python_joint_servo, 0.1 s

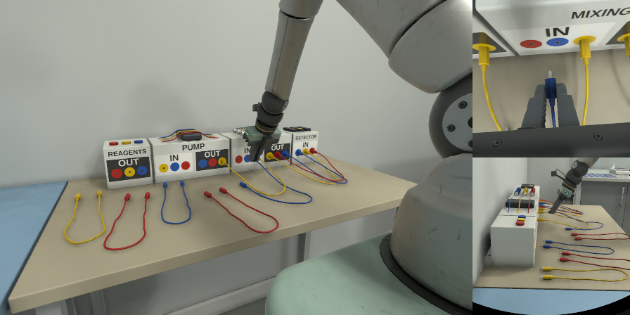R joints 4 42 -10 101 54 14 -59, 672 -100 854, 49 0 -87, 0 -100 0, 12. Torso joints 498. Camera -57 323 1072, 87 -42 -25, -43 -90 1
arm.servo_j([0.064, 0.730, -0.171, 1.755, 0.934, 0.246, -1.030])
arm.gripper.move(0.012)
torso.move(0.498)

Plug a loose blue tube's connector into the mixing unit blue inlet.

arm.servo_j([0.088, 0.759, -0.137, 1.744, 0.952, 0.204, -1.046])
arm.gripper.move(0.000)
